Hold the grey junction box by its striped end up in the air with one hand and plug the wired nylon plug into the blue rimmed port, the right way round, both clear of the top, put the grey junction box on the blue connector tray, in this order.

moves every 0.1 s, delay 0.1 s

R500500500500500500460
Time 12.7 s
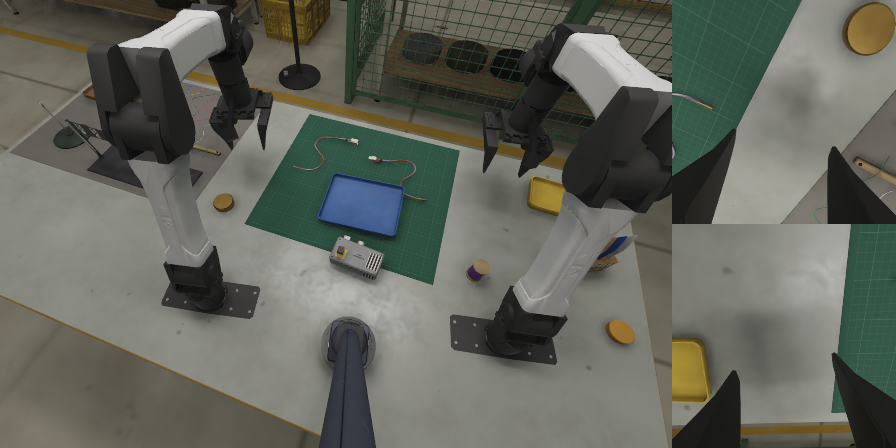C560 R594632357499600497401499514075 L448634377500600498401501514075

R498502501500502501460 L506499499501503500500
R495505502500505502470 L515499496501507501500
R490507504500508504500 L527498493502512501500
R485509506500512506500 L539496489503517501500
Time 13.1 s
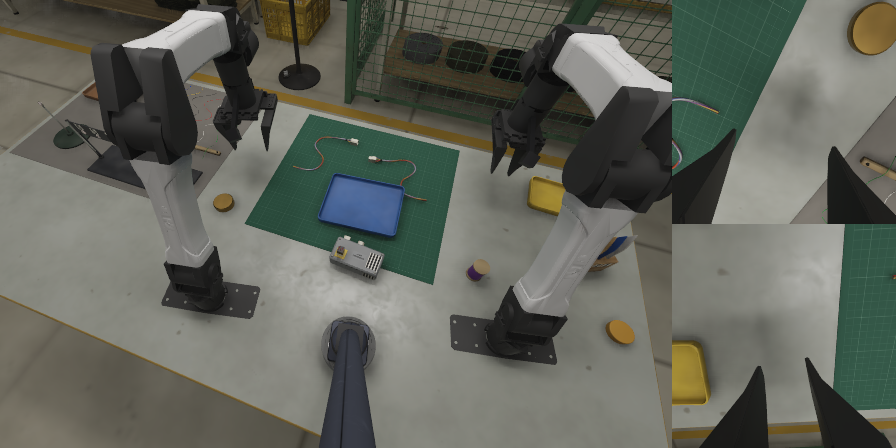C560 R593633357497600498402498518035 L452634376500600498402500519075

R483510507500514506500 L546494486504520500500
R482510508500515506500 L547495484503521500500
R482510508499515507500 L545496481503521501500
R482509509499515507500 L542496479503521501500
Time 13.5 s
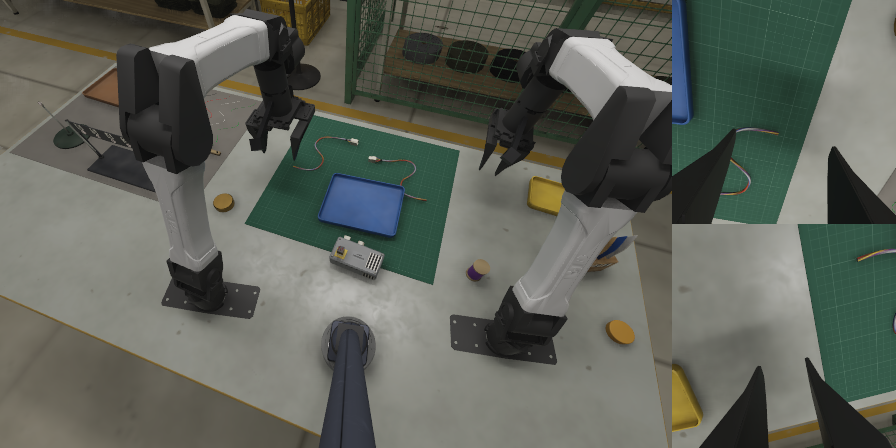C560 R587634360490599502407490536035 L470633371499600501410499545075

R482509509499515507500 L540498477502521501500
R482508509499515507500 L539502476501520502500
R482508510498515507500 L537502476501520502500
R481507510498515508500 L536502476502521502500
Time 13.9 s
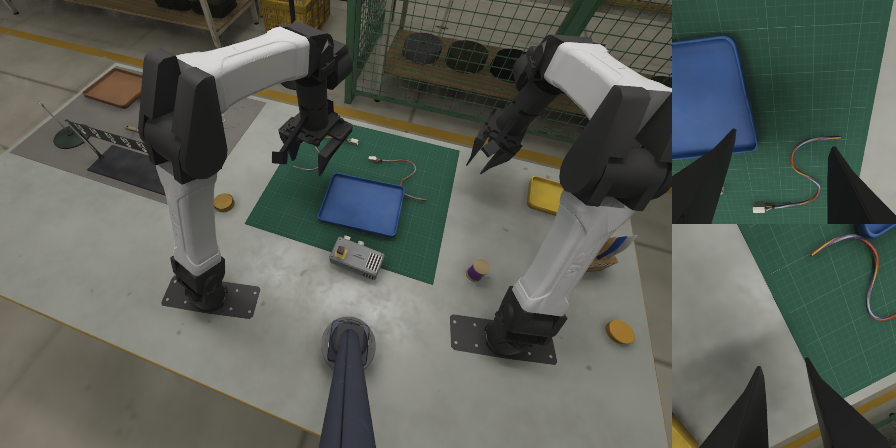C560 R581636364481598505418482555035 L486633362498600503426497567075

R481507511498515508500 L534503475501521502500
R480507511497515507500 L532504473500521503500
R479507512497515507500 L528505472500521504500
R479507512496515508500 L526505472500521504500
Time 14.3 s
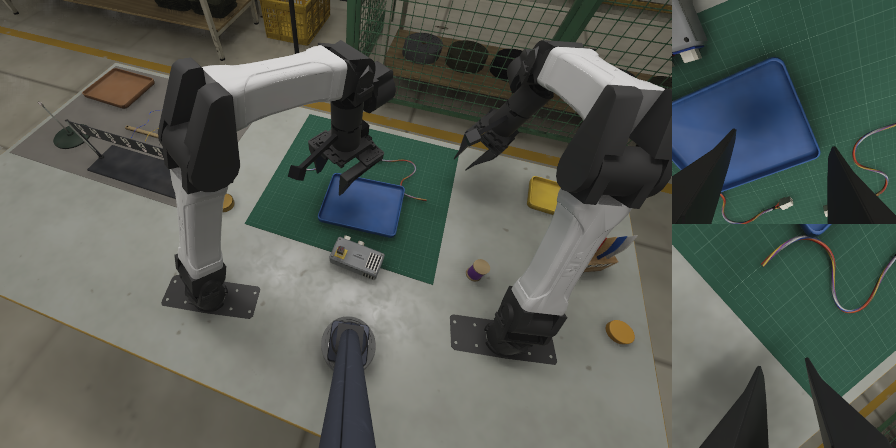C560 R574637369473596508434476571035 L499634351497600504448495585075

R479506513496514508500 L523506472500520504500
R478504516496514508500 L522507472500520504500
R476503518496514508500 L521508471500521505500
R475504519496514508500 L521509471500521506500
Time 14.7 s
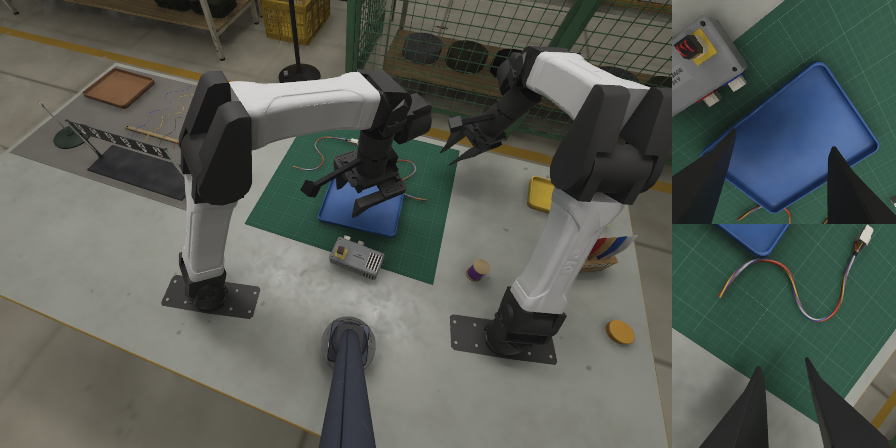C560 R566638374465593510452473584035 L508636340494600506473493596075

R474505518495514507500 L519509470500520506500
R473506518494514507500 L516509470500520506500
R469508518493514507500 L515510469500521506500
R466510517492513507500 L514511469500520506500
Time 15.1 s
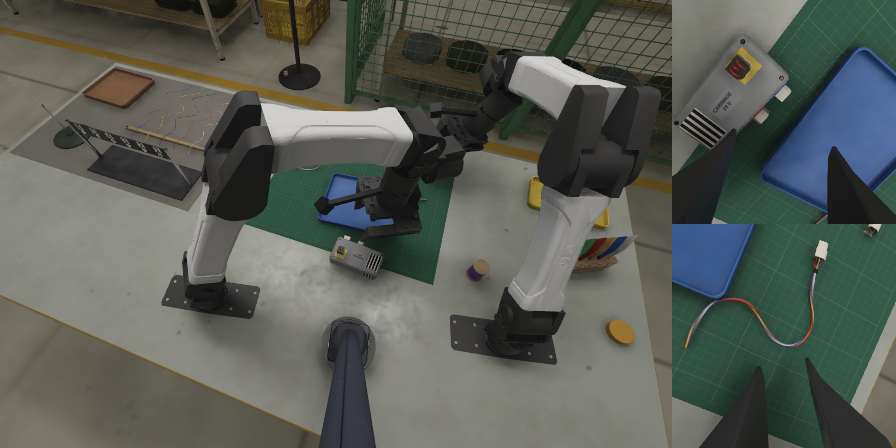C560 R556640380459591510472477593035 L515639328489599508500492600075

R463511516491512506500 L513511469500520506500
R460513516491512505500 L512511471500520506500
R457514515490512505500 L510510474500519506500
R455515513490511504500 L508508478500515506500
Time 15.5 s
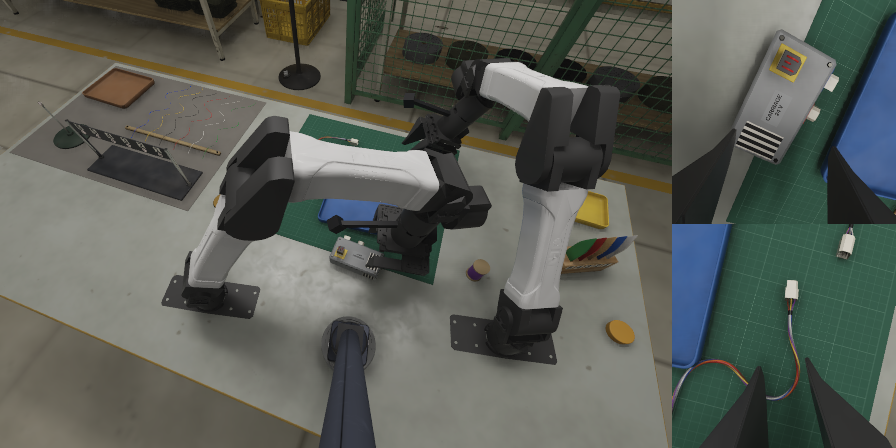C560 R542644386454589507490487599035 L520643316484598511527494596075

R459515510491510503500 L505506485501510504500
R466514507492507502500 L503504492501506502500
R479510504495504502500
R489506502
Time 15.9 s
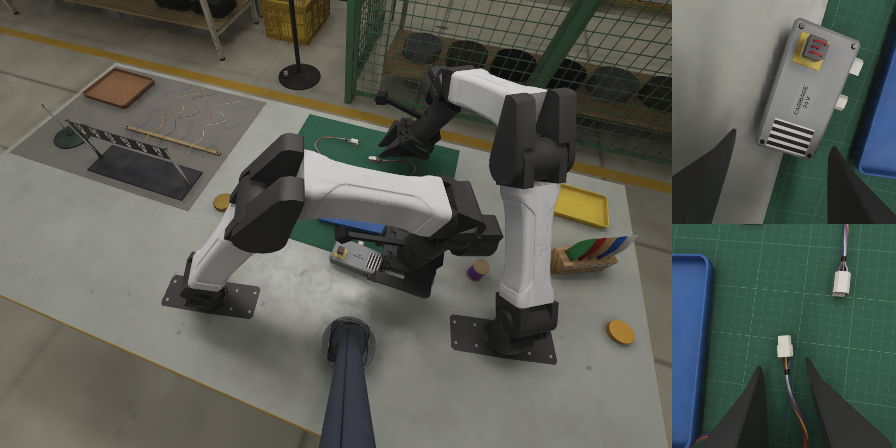C560 R529648389452588503503498600035 L521644311482598513538495592075

L500503500
hold
hold
R498504499499501500500 L500504501501503503500
R499504499500502500500 L499505503502505504500
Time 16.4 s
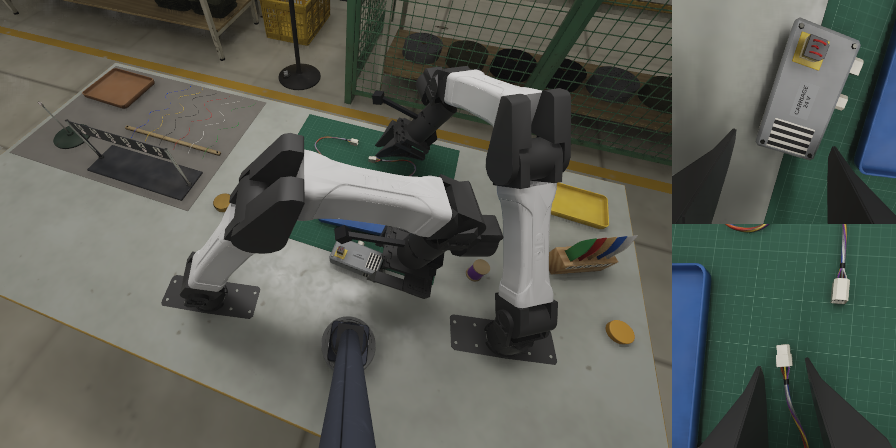C560 R527649390451587503503499600035 L521644311482598513538495592075

R499508499500503499500 L499507504504508506500
R499509498500504499500 L499510505505510508500
R498507499502504500500 L499518504504509510500
R498507500502505500500 L498525503502506508500
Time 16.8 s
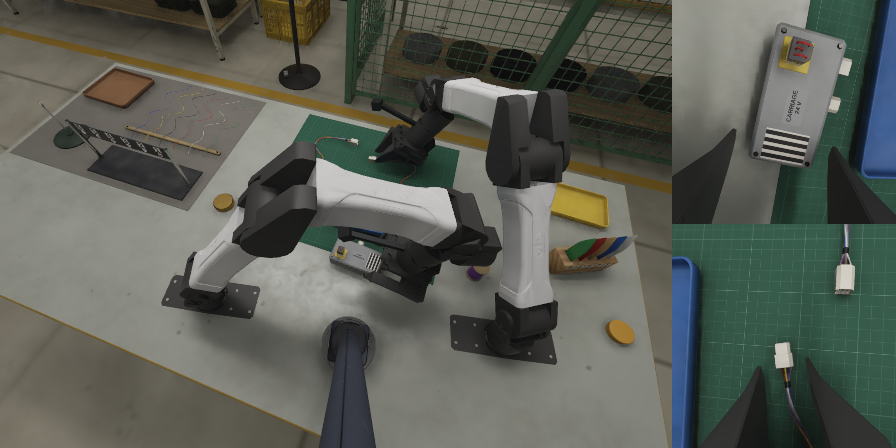C560 R527654389452588503508501600035 L520647313476595520548494588075

R498505500502505500500 L498525502501504506500
R498502500 L498521501501502504500
R498500500502502499500 L499515501501501504500
L498510500
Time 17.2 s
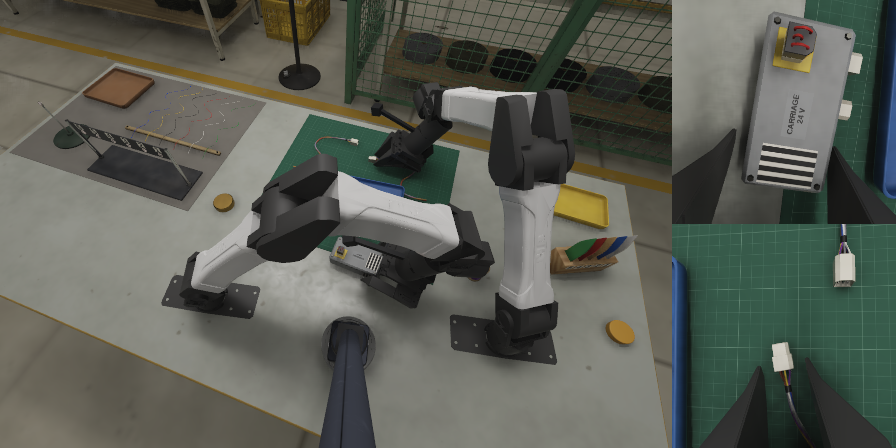C560 R527657389452588507513500599035 L520654313471593522551496586075

hold
L499506500
R499499499501500500466 L499506500500501502460
L499506500500501502460
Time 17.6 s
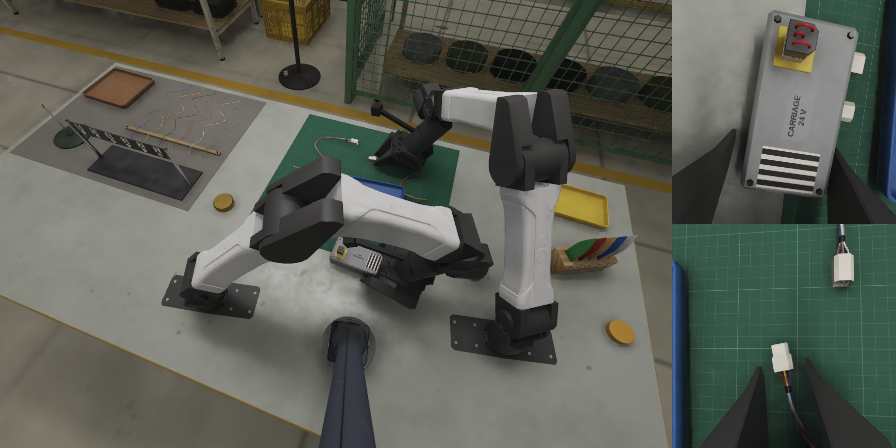C560 R527657389452588507514499599034 L520655314470593522551496586075

L499506500501501501460
L499506500501501501460
L499506500500501502490
L499506500500501502490
R499499498 L499506500500501501490
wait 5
R498487498501499500500 L498494502501501499500
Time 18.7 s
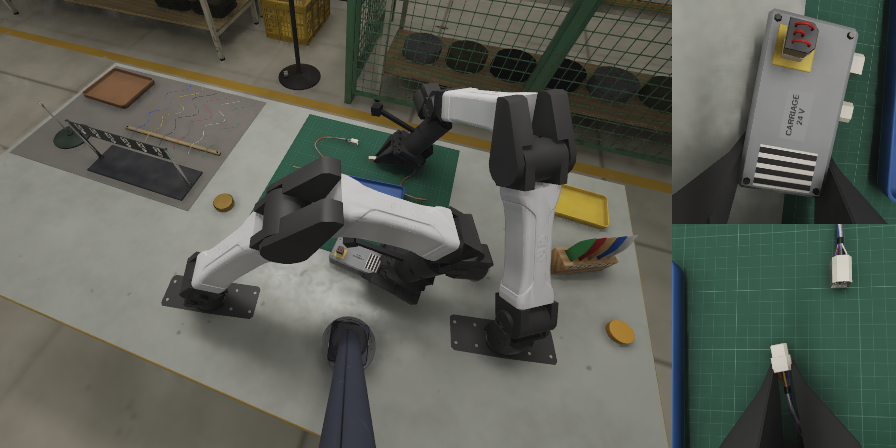C560 R527657389452587508514498599013 L520655313470593522551496586056

R498475497502498501500 L497483506501502497500
R502464491505495502500 L498476511502506495500
R506457485509493503500 L501474517504511494500
R507455478513490503500 L499476523505514496500
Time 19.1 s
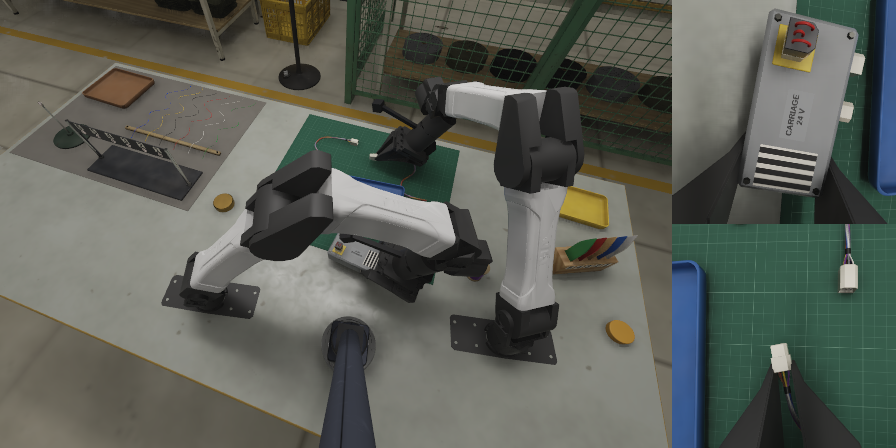C560 R528650387451587508510496599013 L519651315474594524555494583056

R509457475515489503500 L495480527506517500500
R510463473515488503500 L492483528507518503500
R509468469515488503500 L491484528508518504500
R504474467514488502500 L491483527508517504500
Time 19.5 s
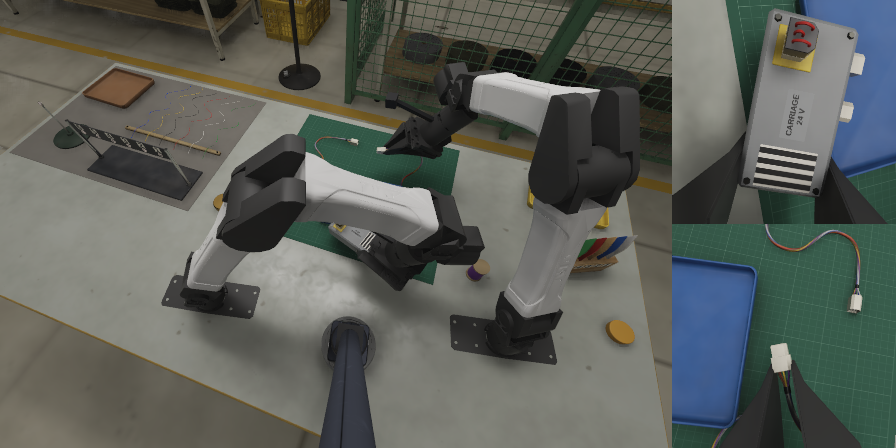C560 R531635377447583516495478597013 L518646324481592534572490568056

R499477468513489502500 L491481526508517505500
R494484475510493501500 L491480526509517506500
R489490481506496500500 L491480526509517506500
R487495488 L491481524509517507500
